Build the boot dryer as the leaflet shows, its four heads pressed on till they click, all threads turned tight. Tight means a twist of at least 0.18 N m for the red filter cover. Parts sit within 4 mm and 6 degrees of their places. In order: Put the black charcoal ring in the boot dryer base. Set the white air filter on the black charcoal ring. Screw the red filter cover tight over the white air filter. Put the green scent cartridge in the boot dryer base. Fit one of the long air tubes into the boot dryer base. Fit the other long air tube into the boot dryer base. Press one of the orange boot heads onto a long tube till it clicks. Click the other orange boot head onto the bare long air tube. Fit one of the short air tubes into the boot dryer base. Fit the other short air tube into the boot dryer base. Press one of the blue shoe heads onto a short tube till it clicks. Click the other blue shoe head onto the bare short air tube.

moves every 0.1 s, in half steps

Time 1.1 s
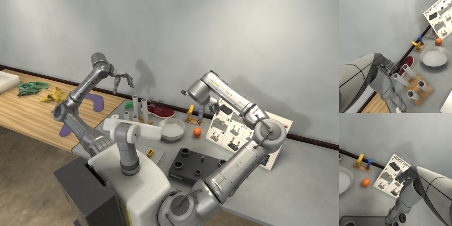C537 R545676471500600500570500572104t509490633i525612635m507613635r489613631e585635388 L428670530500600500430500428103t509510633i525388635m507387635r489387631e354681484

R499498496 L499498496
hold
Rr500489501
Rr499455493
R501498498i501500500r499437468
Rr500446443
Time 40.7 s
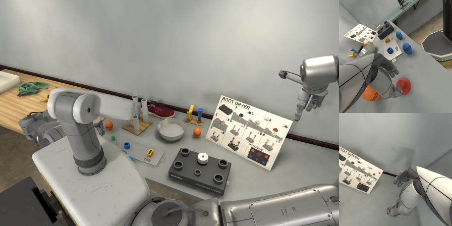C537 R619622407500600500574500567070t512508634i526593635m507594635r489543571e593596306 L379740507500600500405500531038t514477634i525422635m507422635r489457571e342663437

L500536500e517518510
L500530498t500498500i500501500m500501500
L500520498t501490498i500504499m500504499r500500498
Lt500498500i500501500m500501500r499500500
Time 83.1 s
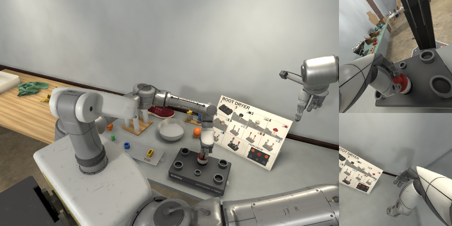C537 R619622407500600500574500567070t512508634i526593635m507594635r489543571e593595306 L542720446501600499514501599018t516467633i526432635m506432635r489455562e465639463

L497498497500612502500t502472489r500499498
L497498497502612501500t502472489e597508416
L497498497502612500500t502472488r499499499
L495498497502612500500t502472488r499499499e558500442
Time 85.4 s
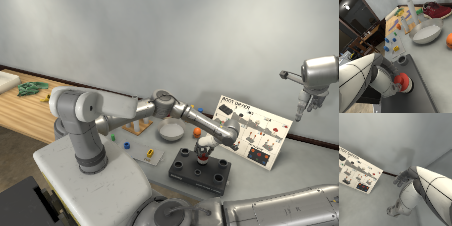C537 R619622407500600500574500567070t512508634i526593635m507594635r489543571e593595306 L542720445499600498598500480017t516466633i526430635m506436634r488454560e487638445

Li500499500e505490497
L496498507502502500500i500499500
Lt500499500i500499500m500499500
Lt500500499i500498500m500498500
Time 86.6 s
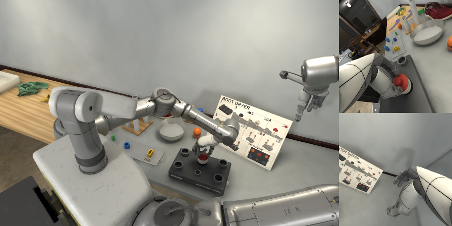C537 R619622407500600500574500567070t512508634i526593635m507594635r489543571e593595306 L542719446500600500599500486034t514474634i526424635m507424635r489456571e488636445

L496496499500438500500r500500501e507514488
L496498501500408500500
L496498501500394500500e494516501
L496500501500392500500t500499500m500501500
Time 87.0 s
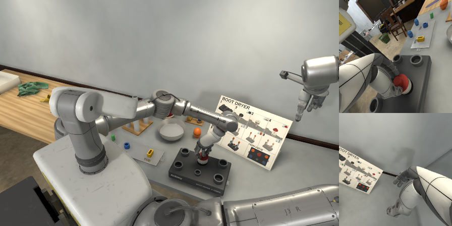C537 R619622407500600500574500567070t512508634i526593635m507594635r489543571e593595306 L542719446500600500585500552034t514474634i526424635m507424635r489456571e487638445

L496500501500408500500t501496500i500503500m500505500
L494500501500434498500t501492500i500507500m500508500
L496498499500464498500t502490500i500510500m500510500e485502516
L496498499498486499500t502489500i500511500
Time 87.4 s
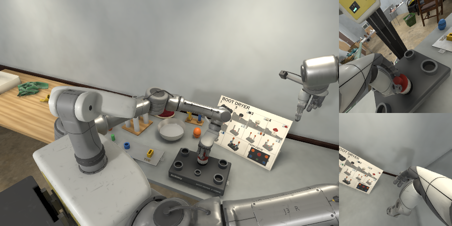C537 R619622407500600500574500567070t512508634i526593635m507594635r489543571e593595306 L542720446500600500557500582021t515469635i526431636m507431636r489456571e481639451

Lt501493498i499501499m499503498r500500499
L496498499500500500500t502481493i498506497m499509495r500500497
L496500499t503470487i497512495m499514493
Lt503469487i498513495m499514493r500500497
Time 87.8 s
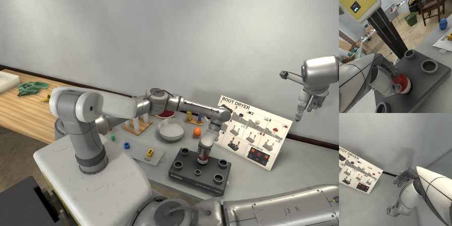C537 R619623407500600500574500567070t512508634i526593635m507594635r489543571e593595306 L542720446500600500556500583019t516467634i525432635m507432635r489456569e480639452

Lt503468487i498515495m499516493r500500497
L495498497500514500500t503469487r500500497
L495498497500534500500t503469487r500500497
L495498497500564498500t503469487r500499497e539504459
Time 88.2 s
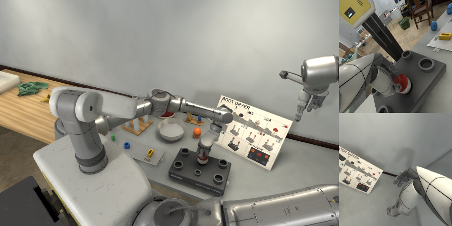C537 R619622407500600500574500567070t512508634i526593635m507594635r489543571e593595306 L542720446500600499570500572018t516467634i525432635m505433635r489456565e482639450

L495498497500592498500t503469487r500499497
L495498497502608500500t503469488r500499497e536498462
L494498500502612501500t502469488i498517494m501511495r500499497
L491498504502594501500t502470488i498519493m501508496e508488492
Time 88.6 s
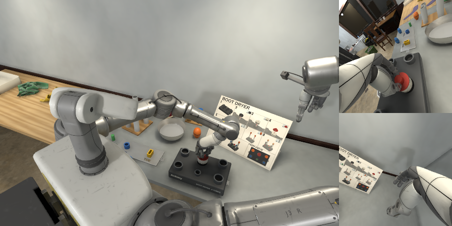C537 R620622406500600500574500567070t512508634i526593635m507594635r489543571e593595306 L543720444500600499600500503013t516465633i525429636m506441632r489455561e488638444

L492498510502568500500t502471488i498520493m501504498r500499499e504486499
L495498512502540500500t501471488i497521493m500501500r500499499
L497500503500500500500t501471488
Lt501471488m500499500
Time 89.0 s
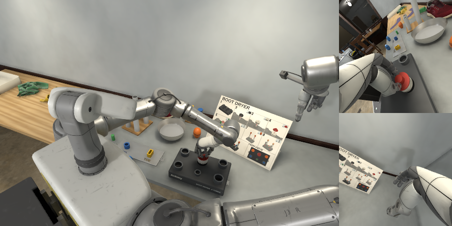C537 R619622407500600500574500567070t512508634i526593635m507594635r489543571e593595306 L542720444500600499599500486012t516464633i524429636m506442632r489454560e488636444

Lt501472488i498522492
Lt500472488
Lt500472488
Lt500472488m501500500
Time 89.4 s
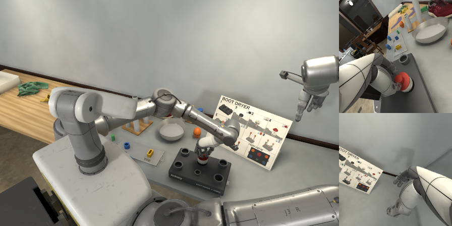C537 R619622407500600500574500567070t512508634i526593635m507594635r489543571e593595306 L542720444500600499599500486012t516464633i525429636m506441632r489454560e488636444

L496498501500500500500t500472488
Lt500472489
Lt499473489m500500501
Lt499473489
Lt499473489
L496498499500500500500t499473489
Lt499473489m500499500
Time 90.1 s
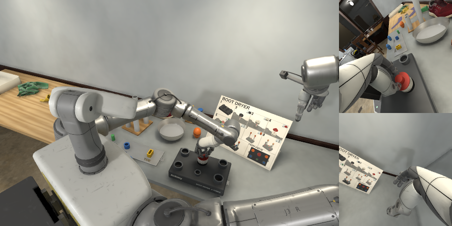C537 R619622407500600500574500567070t512508634i526593635m507594635r489543571e593595306 L542720444499600499599501487012t516464633i525428636m506441633r489454560e489636444

Lt498473489
Lt498473488
Lt498482493i499515495
Lt499496499i500504499
Lt500501500i500499500
Lm500499500
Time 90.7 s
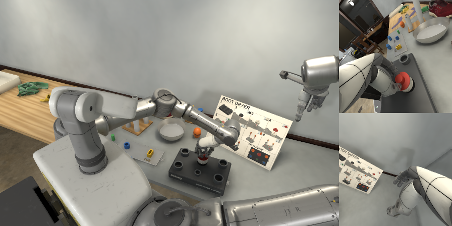C537 R619622407500600500574500567070t512508634i526593635m507594635r489543571e593595306 L542720444499600499599501486015t516465633i526427636m506441633r489454560e489636444

Lt500501500i499499500
Lm500498500
Lt500503500i500497500m500495501
Lt499508500i500493500m500486502r500502504
Lt498512501i500491500m500482502r500501506
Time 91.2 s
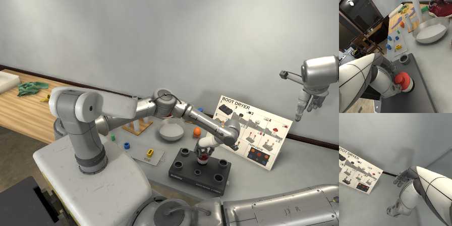C537 R619622407500600500574500567070t512508634i526593635m507594635r489543571e593595306 L542720444499600499599501486028t515471633i525422636m506431634r489455562e489636444

Lt498509500i500494499r500501507
Li501499500r500501506
Lt500501500i501502500m501498500r500501505
Li500503500
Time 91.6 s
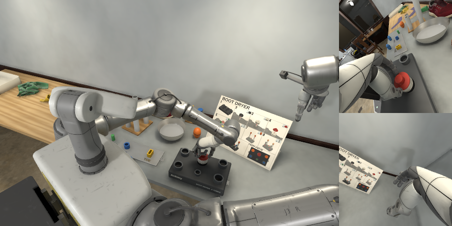C537 R619622407500600500574500567070t512508634i526593635m507594635r489543571e593595306 L542720444499600499599501486041t514478634i526419636m507421635r489456570e489636444

L497494503
L497488505500498498500r500500501
L497482503500488498500
L496480499500472500500
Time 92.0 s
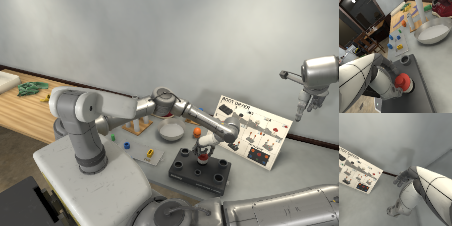C537 R619622407500600500574500567070t512508634i526593635m507594635r489543571e593595306 L542717444500600499600500493040t514477634i525421635m507421635r489456571e488635445

L496478499500450500500
L496480499500430500500
L496484501500408498500e491506513
L496488501500394498500e478502526
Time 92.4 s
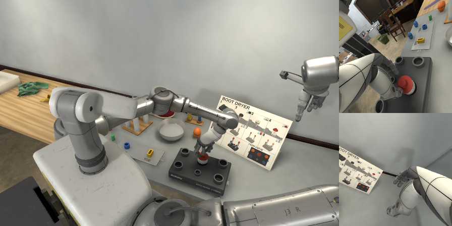C537 R619623407500600500574500567070t512508634i526593635m507594635r489543571e593595306 L543714444501600500587499550040t514477634i525421635m507421635r489456571e486635447

L496488501498390499500e457496542
L494490500498390499500e442496556
L494492500498390499500e425496564
L496496499498392499500e418492561
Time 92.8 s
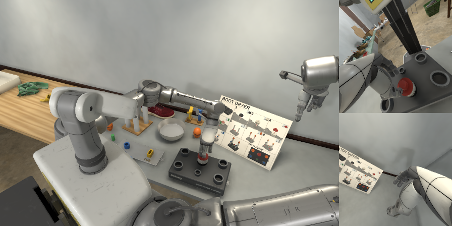C537 R619623407500600500574500567070t512508634i526593635m507594635r489543571e593595306 L542713444501600501522499598040t514477634i525421635m507421635r489456571e472633459

L496496501498402499500
L496496499498418499500e433478539
L496498499497440497500
L498498499499462496500
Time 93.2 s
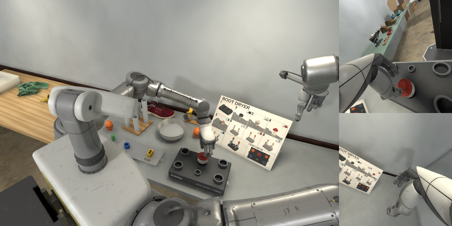C537 R619622407500600500574500567070t512508634i526593635m507594635r489543571e593595305 L542712445501600500468500595040t514477634i525421635m507421635r489456571e458628468

L496500499500482498500
L496498499
hold
L498498499
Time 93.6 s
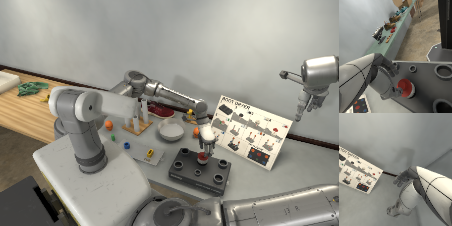C537 R619622407500600500574500567070t512508634i526593635m507594635r489543571e593595306 L542712444502600500463501593040t514477634i525421635m507421635r489456571e455627470

Le500514500
Re500504508 Le492540502
Le484564502
Le483574498
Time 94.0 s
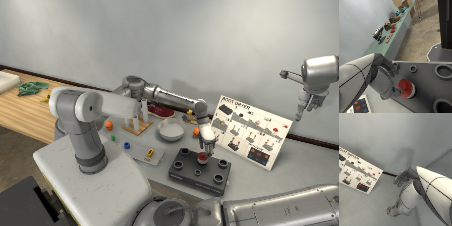C537 R619622407500600500574500567070t512508634i526593635m507594635r489543571e593595306 L542712444502600500464501593040t514477634i525421635m507421635r489456571e453633470

Le484582494
Le489582488
Le489584482
Le498582476
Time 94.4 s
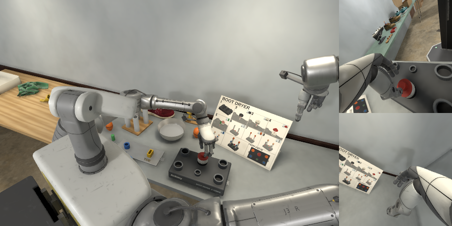C537 R619622407500600500574500567070t512508634i526593635m507594635r489543571e593595306 L542712444502600500463501593040t514477634i525421635m507421635r489456571e449651468

Le502570475
hold
hold
hold
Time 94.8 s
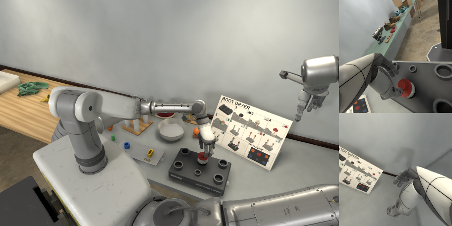C537 R619622407500600500574500567070t512508634i526593635m507594635r489543571e593595306 L542712444502600500463501593040t514477634i525421635m507421635r489456571e448660466

L494484501m500499500
L488470503t500492499i500504500m499503500r500500499
L471466509t500499500i500501500m500501500r500501500
L455468517t500496500i500502500m500502500
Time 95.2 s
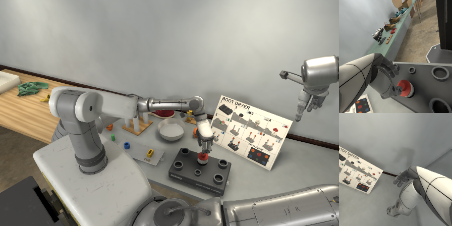C537 R619622407500600500574500567070t512508634i526593635m507594635r489543571e593595306 L538707446502600500463500593035t515474634i525423635m507422635r489457571e445657467

L434472527t500502500r500500501
L417476533
L404484538500500502500t500502500
L399488541
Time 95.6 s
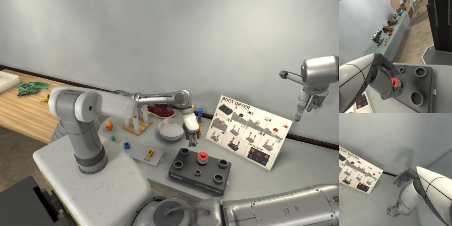C537 R619622407500600500574500567070t512508634i526593635m507594635r489543571e593595306 L520702453502600501463500593036t514475634i525423635m507423635r489456572e429655472

L397494542
L399498543499500502500
L399502543
L400504543
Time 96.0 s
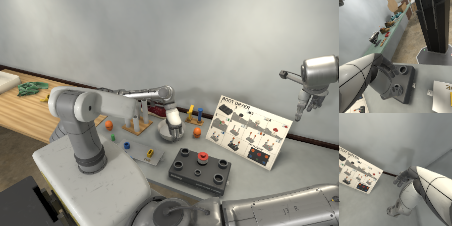C537 R619622407500600500574500567070t512508634i526593635m507594635r489543571e593595306 L499702463501600501463500593036t514475634i525423635m507423635r489456572e409653474

L400506543e421478497
L400508543
L401508543
L401510543
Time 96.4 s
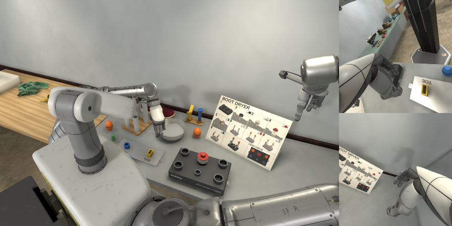C537 R619622407500600500574500567070t512508634i526593635m507594635r489543571e593595306 L477704473501600500463500593036t514475634i525423635m507423635r489456572e390648472

L401510543
L401512543
L403512541500500502500
L401512541e452474483
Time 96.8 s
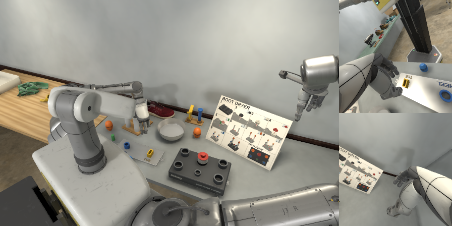C537 R619622407500600500574500567070t512508634i526593635m507594635r489543571e593595306 L456707482501600500463500593036t514475634i525423635m507423635r489456572e375643468

L401512541e457470484
L401514541
L403516541
L404518538
